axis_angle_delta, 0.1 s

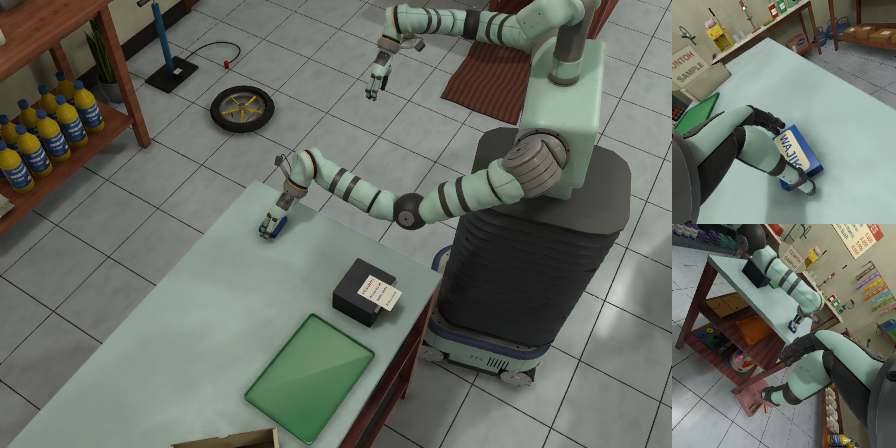R 493 -102 969, 2 10 -100, 26 96 10, 44, tips 13 11 105, 18 67 105, 3 67 106. L 663 319 821, 29 -4 -96, -14 -99 0, 79, tips 12 7 104, 18 -85 105, 3 -84 106. Base. Camera 218 1237 2180, 17 -57 -80, -95 -30 2

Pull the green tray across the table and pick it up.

right position: 0.0 0.0 0.0; rotation: 0.44 0.89 -0.06 0.1; gripper: 4.3; thumb: 0.0 0.0 0.0; index: 0.0 0.1 0.0; middle: 0.0 0.0 0.0
left position: -0.1 0.1 -0.1; gripper: 7.8; thumb: 0.0 0.0 0.1; index: 0.0 0.0 0.0; middle: 0.0 0.0 0.0
base: 0.0 0.0 0.0
